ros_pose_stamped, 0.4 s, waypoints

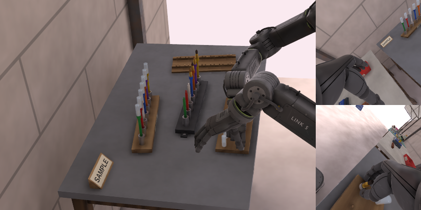R 350 65 834, 0 0 -100, -7 100 0, 22, tips 12 22 105, 20 56 105, 5 57 105, -8 34 55, -18 33 50. L 363 437 1117, 0 0 -100, -100 0 0, 81, tips 13 10 103, 18 -89 104, 3 -90 105, -11 -90 102, -24 -88 86. Base. Camera 217 1435 1929, 23 -80 -56, -97 -22 -9
right_pose: {position: {x: 0.3500, y: 0.0646, z: 0.8343}, orientation: {x: 0.035, y: -0.999, z: -0.001, w: 0.002}}
right_gripper: {position: 0.0220}
right_thumb: {thumb_x: 0.0123, thumb_y: 0.0222, thumb_z: 0.1045}
right_index: {index_x: 0.0197, index_y: 0.0564, index_z: 0.1050}
right_middle: {middle_x: 0.0050, middle_y: 0.0571, middle_z: 0.1055}
right_ring: {ring_x: -0.0084, ring_y: 0.0342, ring_z: 0.0550}
right_little: {little_x: -0.0180, little_y: 0.0326, little_z: 0.0497}
left_pose: {position: {x: 0.3634, y: 0.4373, z: 1.1168}, orientation: {x: 0.707, y: -0.707, z: 0.000, w: 0.001}}
left_gripper: {position: 0.0806}
left_thumb: {thumb_x: 0.0126, thumb_y: 0.0104, thumb_z: 0.1033}
left_index: {index_x: 0.0177, index_y: -0.0891, index_z: 0.1042}
left_middle: {middle_x: 0.0034, middle_y: -0.0896, middle_z: 0.1052}
left_ring: {ring_x: -0.0105, ring_y: -0.0901, ring_z: 0.1021}
left_little: {little_x: -0.0236, little_y: -0.0879, little_z: 0.0857}
base: {forward: 0.0000, left: 0.0000, turn_left: 0.000}

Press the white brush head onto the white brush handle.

right_pose: {position: {x: 0.3500, y: 0.0646, z: 0.8346}, orientation: {x: 0.035, y: -0.999, z: -0.001, w: 0.002}}
right_gripper: {position: 0.0076}
right_thumb: {thumb_x: 0.0124, thumb_y: 0.0302, thumb_z: 0.1045}
right_index: {index_x: 0.0197, index_y: 0.0501, index_z: 0.1051}
right_middle: {middle_x: 0.0050, middle_y: 0.0478, middle_z: 0.1056}
right_ring: {ring_x: -0.0084, ring_y: 0.0343, ring_z: 0.0544}
right_little: {little_x: -0.0179, little_y: 0.0323, little_z: 0.0494}
left_pose: {position: {x: 0.3634, y: 0.4371, z: 1.1169}, orientation: {x: 0.707, y: -0.707, z: 0.000, w: 0.001}}
base: {forward: 0.0000, left: -0.0001, turn_left: 0.000}
